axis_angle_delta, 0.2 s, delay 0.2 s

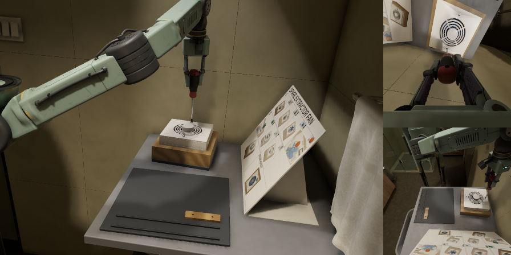R 763 251 265, 5 12 -99, -99 12 -4, 31. Base. Camera 496 -749 522, 24 89 -39, 97 -23 7

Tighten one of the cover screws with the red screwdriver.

position: 0.0 0.0 -0.3; rotation: 0.03 0.16 -0.99 14.0; gripper: 2.0
base: 0.0 0.0 0.0
